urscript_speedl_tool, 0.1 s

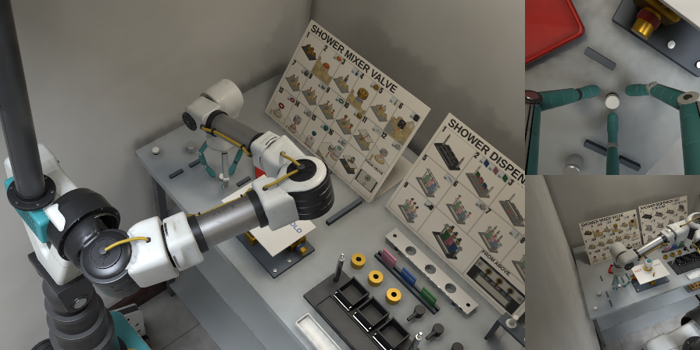R -43 1401 1084, 0 100 0, -77 0 -64, 39, tips 0 -26 199, 23 13 199, -22 13 199. Camera 1417, 3 79 62, 100 -4 0

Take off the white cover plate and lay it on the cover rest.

speedl(in_tool([0.000, 0.000, 0.000, 0.00, 0.00, 0.00]), a=5)
rq_move(197)
set_thumb([0.000, 0.000, 0.000])
set_index([0.000, 0.000, 0.000])
set_middle([0.000, 0.000, 0.000])
